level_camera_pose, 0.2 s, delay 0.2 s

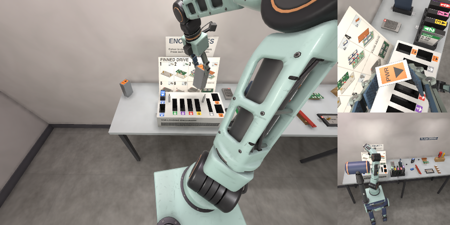R 169 354 561, 40 89 20, 55 -6 -84, 65. Base. Head -9 53. Camera 689, 0 79 61, 100 0 0
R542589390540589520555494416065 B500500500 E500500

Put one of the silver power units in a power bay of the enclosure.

R566593393545589498511492401056
